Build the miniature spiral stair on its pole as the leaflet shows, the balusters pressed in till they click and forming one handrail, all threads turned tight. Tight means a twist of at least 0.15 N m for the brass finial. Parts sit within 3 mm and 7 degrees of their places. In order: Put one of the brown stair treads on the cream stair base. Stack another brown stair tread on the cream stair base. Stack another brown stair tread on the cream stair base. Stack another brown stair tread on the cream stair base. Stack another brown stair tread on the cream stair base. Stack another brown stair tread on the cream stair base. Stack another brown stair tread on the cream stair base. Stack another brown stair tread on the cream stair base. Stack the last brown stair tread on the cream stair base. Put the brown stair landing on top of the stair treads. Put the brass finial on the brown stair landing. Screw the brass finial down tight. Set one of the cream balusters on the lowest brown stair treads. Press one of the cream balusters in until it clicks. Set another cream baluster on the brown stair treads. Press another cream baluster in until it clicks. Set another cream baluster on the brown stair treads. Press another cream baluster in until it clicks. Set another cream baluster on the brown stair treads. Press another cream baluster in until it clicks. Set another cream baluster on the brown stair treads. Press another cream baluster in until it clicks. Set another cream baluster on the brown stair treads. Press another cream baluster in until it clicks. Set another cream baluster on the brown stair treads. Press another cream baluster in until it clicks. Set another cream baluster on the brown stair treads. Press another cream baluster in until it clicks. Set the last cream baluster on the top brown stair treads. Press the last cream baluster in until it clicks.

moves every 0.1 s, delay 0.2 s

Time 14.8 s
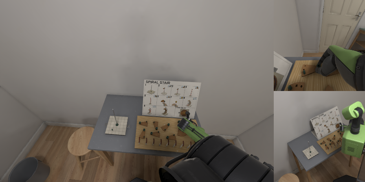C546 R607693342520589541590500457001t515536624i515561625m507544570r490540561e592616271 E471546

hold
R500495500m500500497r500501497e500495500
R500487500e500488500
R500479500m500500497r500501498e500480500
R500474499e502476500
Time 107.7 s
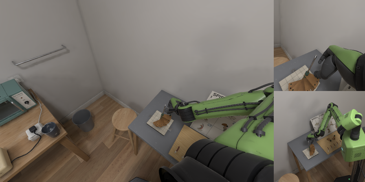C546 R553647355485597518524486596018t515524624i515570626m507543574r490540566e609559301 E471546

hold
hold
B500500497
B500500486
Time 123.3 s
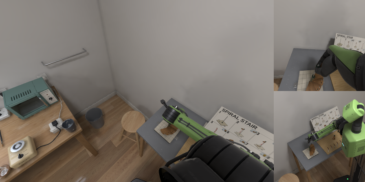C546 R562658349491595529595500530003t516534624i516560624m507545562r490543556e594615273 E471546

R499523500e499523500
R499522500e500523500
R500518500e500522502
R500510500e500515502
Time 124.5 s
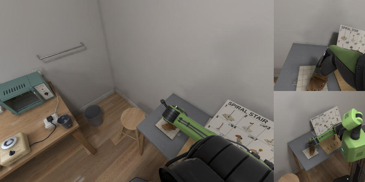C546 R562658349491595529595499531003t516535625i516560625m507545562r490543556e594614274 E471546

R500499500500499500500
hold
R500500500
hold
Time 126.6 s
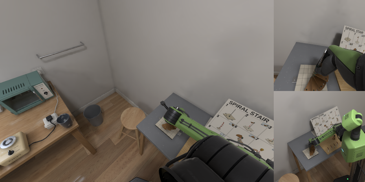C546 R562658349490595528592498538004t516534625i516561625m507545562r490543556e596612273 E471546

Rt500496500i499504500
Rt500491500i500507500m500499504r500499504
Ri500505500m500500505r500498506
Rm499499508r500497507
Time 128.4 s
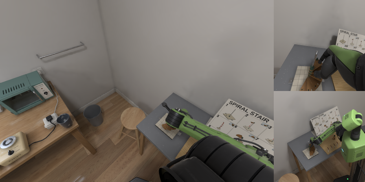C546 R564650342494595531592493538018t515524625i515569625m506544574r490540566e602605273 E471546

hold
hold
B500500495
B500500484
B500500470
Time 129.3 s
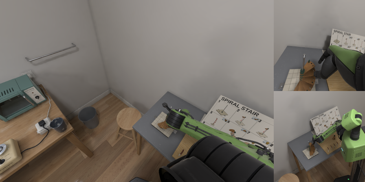C546 R564650342495595531592493537018t515524625i515569625m506544574r490540566e604605271 E471546

B500500425
B500500423
B500500423
B500500426
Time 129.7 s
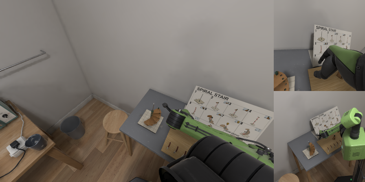C546 R564650342495595531592493537018t515524625i515569625m506544574r490540566e604605270 E471546

B500500433
B500500441
B500500452
B500500463
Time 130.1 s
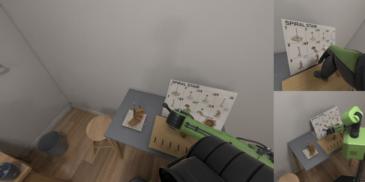C546 R564650342495595532592493538018t515524625i515569625m506544574r490540566e604605271 E471546

B500500477
R499500501 B500500490
hold
hold
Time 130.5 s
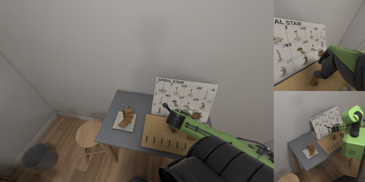C546 R564650342495595532592493538018t515524625i515569625m506544574r490540566e602605273 E471546

R499499500
hold
hold
hold
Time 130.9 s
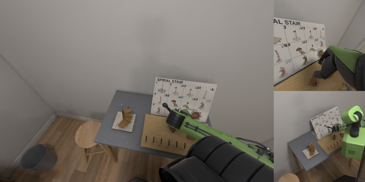C546 R564650342495595531592493538018t515524625i515569625m506544574r490540566e602605273 E471546

R506505504501505500500
R514511509502511501500
R523519513504518502500
R530523514505523502500
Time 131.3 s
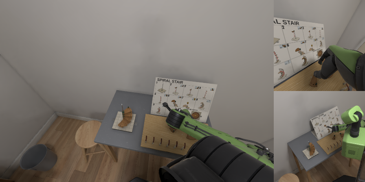C546 R567652344496594533595493530018t515524625i515569625m506544574r490540566e602606273 E471546

R533525513505525501500
R534526511505525501500
R534526507505525500500
R533525503505525500500
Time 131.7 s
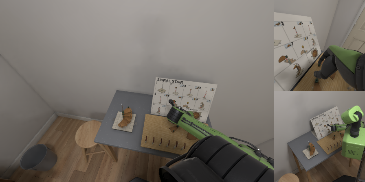C546 R580663350507592539600495496018t515524625i515569625m506544574r490540566e597611275 E471546

R530524500505524499500
R527522498505522499500
R520516497504517499500
R513510497502511499500
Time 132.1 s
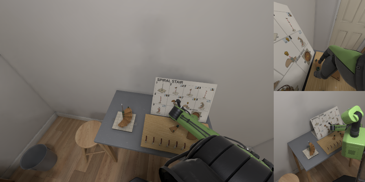C546 R595674350523589541591496458018t515524625i515569625m506544574r490540566e592615277 E471546

R506505498501505499500
R502501499
hold
R500499500500500500500
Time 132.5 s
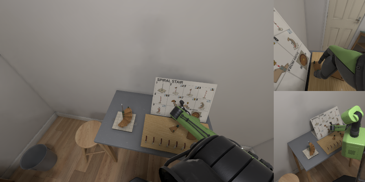C546 R598676350526588540588496452018t515524625i515569625m506544574r490540566e590616278 E471546

R500500500
R500503499
R500507498500500501500
R501512498500500502500
R501515499500500502500
R500515499500500503500
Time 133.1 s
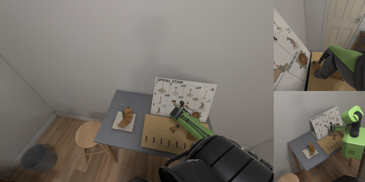C546 R598678349525588540588497452018t515524625i515569625m506544574r490540566e589617277 E471546

R499514500
R500511500499500502500
R500507500
hold
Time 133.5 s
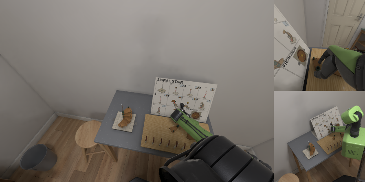C546 R598685349522589540588500452018t515524625i515569625m506544574r490540566e587618277 E471546

hold
hold
R499501500
R499501500501500500500
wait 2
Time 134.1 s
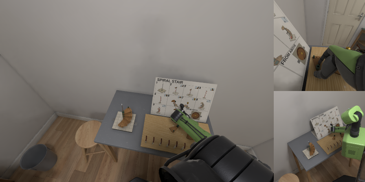C546 R598686349521589540588501452018t515524625i515570625m506544574r490540566e587619277 E471546

R500501500500500500500t500505499i500497500
Rt500506499i500496500
hold
Rt500503500i500496500
Rt500502500i500496500
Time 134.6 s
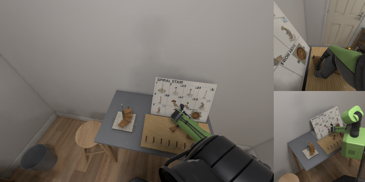C546 R598686349521589540588501452013t516528624i516568625m506544574r490540566e587619277 E471546

Rt500502501i500495500
Rt500503501i500495500
Rt499503500i500494500
Rt499505500i500494500
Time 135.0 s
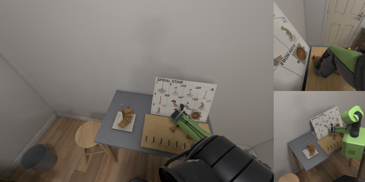C546 R598686349521589540588501452009t516531624i516565626m506544574r490540566e587619277 E471546

Rt499501500i500493500
Ri501493500
Rt500500499
Rt501508498i501493498r500500499
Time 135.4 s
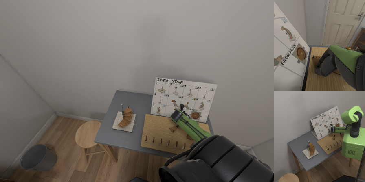C546 R598685349521589540588501452005t515532625i516560627m506544574r490540566e587619277 E471546

Rt501513496i501491496m500500497r500500497
Rt501515496i501490496
Rt502514496m500500497r500500497
Rt502513497m500500497r500500497
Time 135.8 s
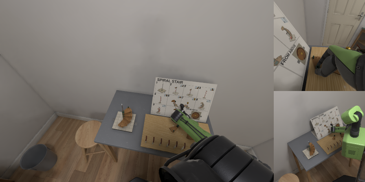C546 R598686349521589540588501452003t515532625i516558626m506544573r490541564e587619277 E471546

Ri502489496m500500497
Rm500500497r500500497
R500501500
R500497500m500500497r500501497e499496500
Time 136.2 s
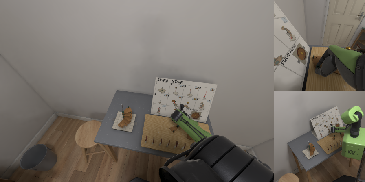C546 R598686349521589540588501452003t515533625i516558626m506544569r490541561e587619277 E471546

R500490500e499489500
R500481500t502509497i501492497m500500497r500501498e500482500
R500475500t501506498i500495498r500501499e501478500
R500471500m500499500r500500501e502476500
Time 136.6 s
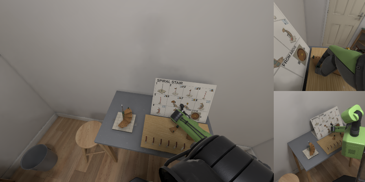C546 R597686349521589540588501452003t515533625i516558626m506544566r490542558e587619277 E471546

R500473500m500500502r500500502e501476500
R501476500e501477500
R501476499e500477500
R500476499e500477500
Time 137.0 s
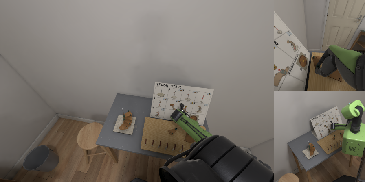C546 R598685349522589540588500452003t515533625i516559626m506544567r490542559e587620277 E471546

R500476499e500477500
R500478500e500478500
R500481500e498479500
R500488500e498485500
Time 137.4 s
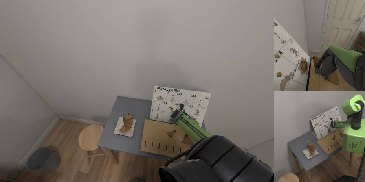C546 R598685349522589540588500452003t515533625i516559626m506544567r490542559e587618277 E471546

hold
hold
hold
hold
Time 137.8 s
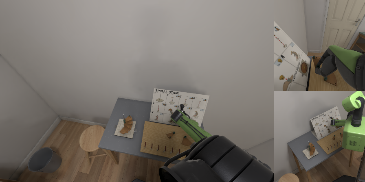C546 R598686349521589540588501452003t515533625i516559626m506544567r490542559e587619277 E471546

R495490502501496500500
R490479503501492499500
R483468503501487499500
R476461502501483499500
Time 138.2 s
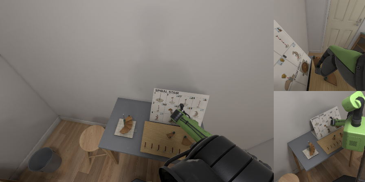C546 R596682350519589542590501457003t515533625i516559626m506544567r490542559e589617276 E471546

R471458498501480499500t500507498i501493498m500500501r500500501
R469458494501480499500t500508498i501492498
R469460490500481499500t500509498i501491498m500500499r500500499
R470465488499482499500i502489497m500500498
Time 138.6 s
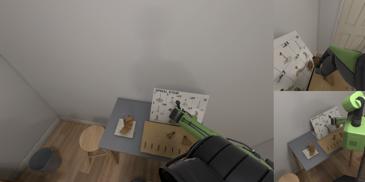C546 R584665349509588547598500483003t515534624i516559626m507544567r490542560e598610273 E471546

R476474489499486499500t501510497i502488496m500500497r500501497
R484483491499491500500t502512497i502488496m500500497
R492492495500495500500t502512496r500501498
Rt501509497i501492497
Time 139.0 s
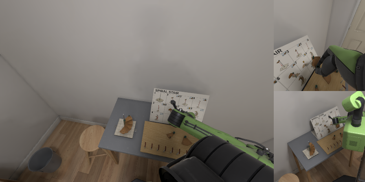C546 R574653344500588547600498503003t514533625i516558626m507544565r490543557e603605273 E471546

Rt501506498i501495498m500500501r500500501
Ri501494498m500500502r500499502
Rm500500503r500499503
B500500506
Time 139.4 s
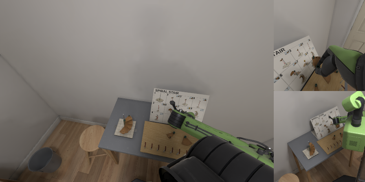C546 R573652344499588547600498505003t514533624i516559626m507544565r490543557e603604273 E471546

B500500517
B500500531
B500500543
R498499501 B500500554
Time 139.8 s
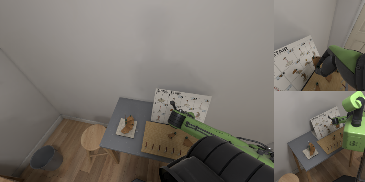C546 R573652344499588547600498505003t515533624i516559626m507544567r490542559e603604273 E471546

B500500563
B500500570
R499500500 B500500574
B500500578
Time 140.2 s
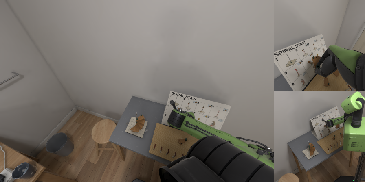C546 R573652344499588547600498505003t515533624i516559626m507544567r490542559e603604273 E471546

B500500579
R499500500500500500500 B500500578
B500500574
B500500569
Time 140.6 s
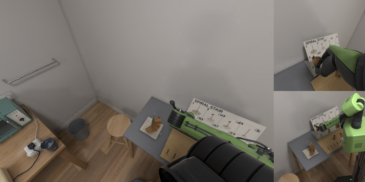C546 R573652344499588547600498505003t515533624i516559626m507544567r490542559e604605270 E471546

B500500562
B500500553
B500500542
R501500499 B500500530
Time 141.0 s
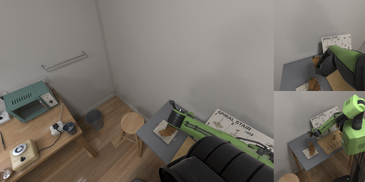C546 R573652344499588547600498505003t515533624i516559626m507544567r490542559e603605273 E471546

B500500517
hold
R501500499
hold
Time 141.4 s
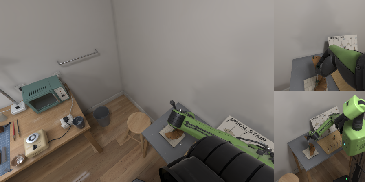C546 R573652344499588547600498505003t515533624i516559626m507544567r490542559e603604273 E471546

hold
hold
R499499499501501500500
R500498498501503501500
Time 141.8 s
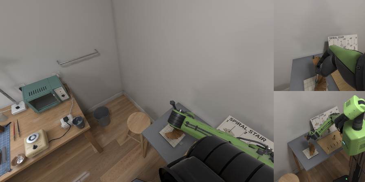C546 R573652344499588547600498505003t515533624i516559626m507544567r490542559e603604273 E471546

R500498498501503501500
R499499499501502501500
hold
hold
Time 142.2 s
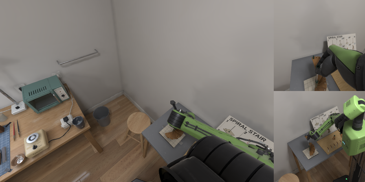C546 R573652344500587549600499501003t515533624i516559626m507544567r490542559e603605273 E471546

hold
R500502500
R500509499e500510500
R500516499e500518500
R499521500t502506499m500499501r500499501e499523501
